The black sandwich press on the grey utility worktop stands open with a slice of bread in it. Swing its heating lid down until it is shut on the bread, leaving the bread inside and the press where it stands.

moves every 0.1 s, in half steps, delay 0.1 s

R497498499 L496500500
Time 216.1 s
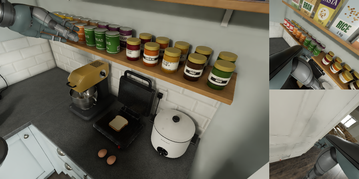C538 R576582140501600500598499518114t518487647i525624648m505625649r485625645l467623622e509598114 L450533373584550521530490405114t518513647i525376648m505376649r485375645l467377622e346538374

L506502499495500498500t500497501i500504501m500504500r500504500l500503501
L521504498484502495500t500493501i500507501m500507500r500507500l500505503
L549512494468502490500t500490501i500509500m500510500r500510500l500507504
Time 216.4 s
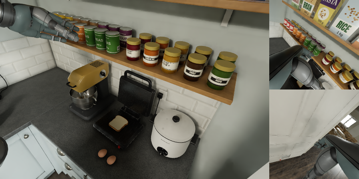C538 R576582140501600500598499518114t518487647i525624648m505625649r485625645l467623622e509598114 L450533373584550521530489405114t518512647i525377649m505376649r485376645l467378623e346538374

L577518491449504484500t500489500i500509500m500510500r500510500
L605526489431504478500t500490500i500510500m500511500r500511500l501506503
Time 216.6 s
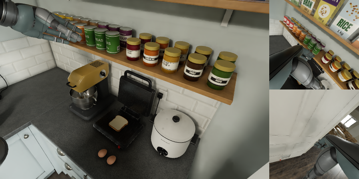C538 R576582140501600500598499518114t518487647i525624648m505625649r485625645l467623622e509598114 L454534372586549516529480406101t518503648i525386649m505384649r485384645l467383626e347535372

L625530487420502473500t500490500i500510500m500511500r500510500l500506502
L640536486411502470500t500490500i500510500m500511500r500511500l500507503
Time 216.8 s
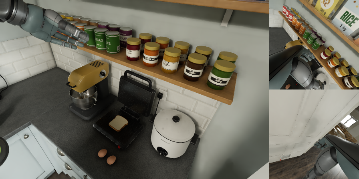C538 R576582140501600500598499518114t518487647i525624648m505625649r485625645l467623622e509598114 L463536371588546507526462411088t518497648i525392649m505391649r485391645l467387627e351532372

L648542484409500470500t500489500i500510500m500510500r500510500l500509502
R496498500 L650550483406502469500t500490500i500511500m500510500r500511500l500510501
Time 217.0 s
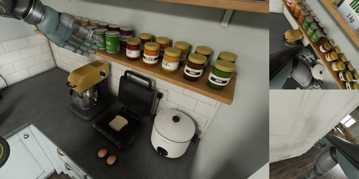C538 R576582140501600500598499518114t518487647i525624648m505625649r485625645l467623622e509598114 L474539369592540497523441423074t518491648i525398649m505399649r485398645l467392629e356529371

L648556484407502466500t500491500i500505500m500505500r500505500l500510500
L643562487406502464500t500498500i500504500m500505500r500505500l500504500
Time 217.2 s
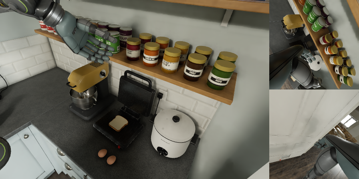C538 R576582140501600500598499518114t518487647i525624648m505625649r485625645l467623622e509598114 L483541368594533490519427435064t518486648i525404649m505403649r485403645l467398630e358527371

L635568489406502464500t500498500i500503500m500504500r500504500l500504500
L624574495408500463500t500501500i500501500m500501500r500503500l500503500
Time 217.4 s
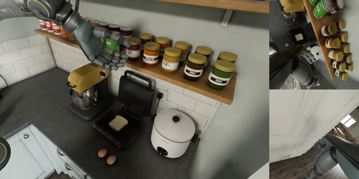C538 R576582140501600500598499518114t518487647i525624648m505625649r485625645l467623622e509598113 L497547366597517482509409460058t518482648i525407649m505407649r485406645l467403630e367529376

L610578498408500463500t500492499i500505500m500501500l500503500
L588578503414500462500t500499500i500501500m500501500l500501500
